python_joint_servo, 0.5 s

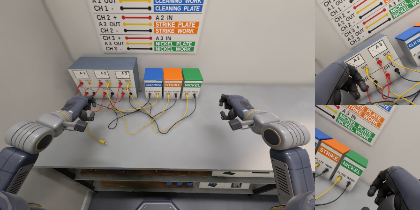R joints 87 37 -69 128 42 -65 13, 476 -274 179, 48 15 -87, 88 0 48, 10, tips 18 29 106, 17 65 108, 6 43 74, -10 40 66, -22 40 59. L joints 93 52 -82 129 41 -56 28, 470 269 180, 48 -14 -87, -88 0 -48, 10, tips 17 -29 106, 18 -65 108, 7 -44 74, -10 -40 66, -21 -39 60. Torso joints 499. Base. Head 0 46. Camera 112 0 582, 70 0 -72, 0 -100 0
right.servo_j([1.517, 0.638, -1.199, 2.227, 0.734, -1.140, 0.227])
right.gripper.move(0.010)
right.move_thumb(0.018, 0.029, 0.106)
right.move_index(0.017, 0.065, 0.108)
right.move_middle(0.006, 0.043, 0.074)
right.move_ring(-0.010, 0.040, 0.066)
right.move_little(-0.022, 0.040, 0.059)
left.servo_j([1.626, 0.901, -1.423, 2.256, 0.721, -0.970, 0.487])
left.gripper.move(0.010)
left.move_thumb(0.017, -0.029, 0.106)
left.move_index(0.018, -0.065, 0.108)
left.move_middle(0.007, -0.044, 0.074)
left.move_ring(-0.010, -0.040, 0.066)
left.move_little(-0.021, -0.039, 0.060)
torso.move(0.499)
base.move(0.000, 0.000, 0.000)
head.move(-0.001, 0.799)

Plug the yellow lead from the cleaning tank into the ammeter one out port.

right.servo_j([1.516, 0.639, -1.199, 2.226, 0.733, -1.141, 0.228])
right.move_middle(0.006, 0.044, 0.073)
right.move_ring(-0.010, 0.041, 0.066)
right.move_little(-0.021, 0.040, 0.059)
left.servo_j([1.627, 0.901, -1.423, 2.255, 0.722, -0.969, 0.486])
left.move_ring(-0.010, -0.040, 0.065)
left.move_little(-0.022, -0.040, 0.059)
base.move(0.000, 0.000, -0.006)
head.move(-0.001, 0.801)
